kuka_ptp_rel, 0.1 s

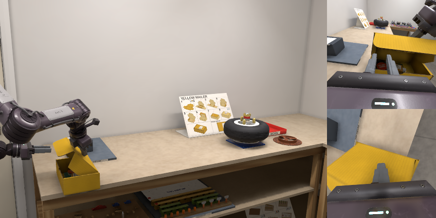R joints 35 35 -54 94 -59 -30 98, 491 -54 150, 23 41 -88, 34 -88 -32, 0. L joints -17 19 -69 94 72 7 18, 347 62 151, 99 1 -13, 2 -100 2, 24. Torso joints 933. Base. Camera 194 -1441 664, 44 87 -22, 89 -45 1

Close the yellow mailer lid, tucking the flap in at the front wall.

R: PTP_REL {A1 0.13, A2 -0.04, A3 0.06, A4 0.00, A5 -0.23, A6 0.02, A7 0.16}
L: PTP_REL {A1 -0.43, A2 -1.70, A3 -0.08, A4 3.35, A5 -0.89, A6 -3.03, A7 -5.15}
SET_torso({t1 -1.2})
